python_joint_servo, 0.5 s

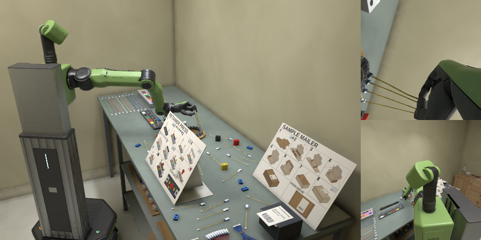R joints -57 96 88 -86 75, 267 -767 142, -49 -86 -16, 82 -51 25, 0, tips 17 39 106, 19 52 107, 7 43 70, -10 41 62. Torso joints 661. Base. Camera -1563 -916 913, 91 12 -41, 13 -99 -1
arm.servo_j([-0.995, 1.671, 1.537, -1.496, 1.302])
arm.gripper.move(0.000)
arm.move_thumb(0.017, 0.039, 0.106)
arm.move_index(0.019, 0.052, 0.107)
arm.move_middle(0.007, 0.043, 0.070)
arm.move_ring(-0.010, 0.041, 0.062)
torso.move(0.661)
base.move(0.000, 0.000, 0.000)

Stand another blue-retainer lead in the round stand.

arm.servo_j([-1.003, 1.670, 1.532, -1.492, 1.310])
arm.gripper.move(0.001)
arm.move_thumb(0.017, 0.039, 0.105)
arm.move_index(0.019, 0.051, 0.107)
